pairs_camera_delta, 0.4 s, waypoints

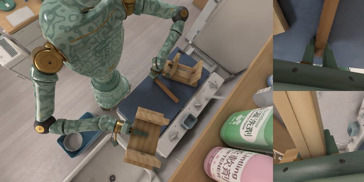R 43 221 661, 96 28 -1, -7 29 96, 26. L 140 -94 991, 2 38 93, -74 63 -24, 17. Base. Camera 1776, 7 -29 -95

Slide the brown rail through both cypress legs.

R: position x=+0 y=+0 z=-1 rotation rx=-0.2 ry=+0.2 rz=-0.1 grip=-10 | L: position x=+2 y=-8 z=-29 rotation rx=-0.2 ry=+0.1 rz=+0.0 grip=-17 | base forward=+0 left=+0 turn_left=+0.0
